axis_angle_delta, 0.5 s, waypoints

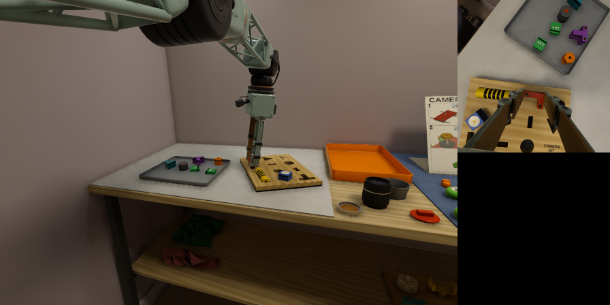R 1142 -44 56, 0 13 -99, 91 42 5, 56. Base. Camera 323 -232 327, 91 31 -29, 32 -95 -4

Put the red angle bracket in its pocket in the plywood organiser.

position: 0.1 0.1 -0.6; rotation: -0.17 -0.96 -0.21 0.1; gripper: 5.0
base: 0.0 0.0 0.0
